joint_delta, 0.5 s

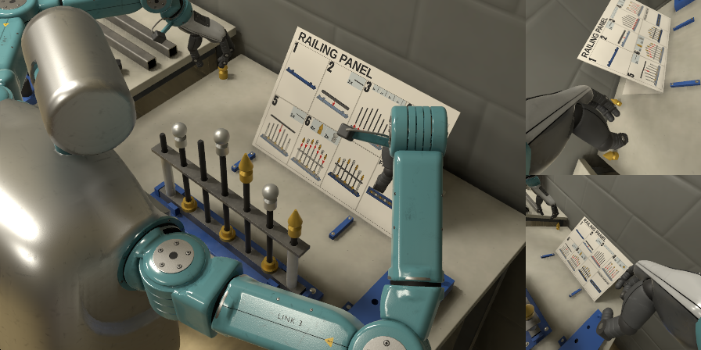R joints 105 78 -55 112 102 -88 24, 453 -333 352, -6 16 -98, 96 30 -1, 27, tips 16 18 106, 16 76 108, 6 44 74. L joints 100 53 -85 89 85 -56 -5, 625 261 171, 8 8 -99, -76 64 0, 33, tips 15 -23 124, 23 -71 126, 7 -71 125. Torso joints 217. Base. Camera -216 -690 1117, 50 47 -73, 68 -73 0

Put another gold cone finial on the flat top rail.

R500500500500500500500501t500500500i500500500m500500500 L468392459245407585478499t501501500i500500500m500500500 B500500500
